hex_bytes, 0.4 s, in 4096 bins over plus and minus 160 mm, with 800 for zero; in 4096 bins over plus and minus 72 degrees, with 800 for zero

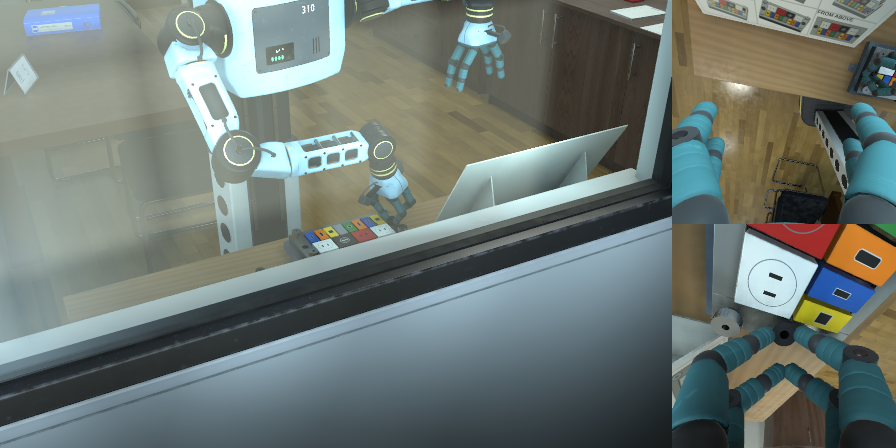R 114 902 1581, 21 94 26, -74 -2 67, 15, tips 19 -15 130, 19 16 131, -19 7 127, -19 -5 127. L 303 628 1722, 0 100 0, -81 0 -59, 112, tips 19 66 131, 19 -66 131, -19 -66 131, -19 66 131. Base. Camera 966, -1 51 86, 100 3 0

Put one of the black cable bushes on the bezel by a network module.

7B37E886B8AB9E88CDFF58008008008008008008008008008008008008007F9802800800800000800800800800800800800800800800800800800800800
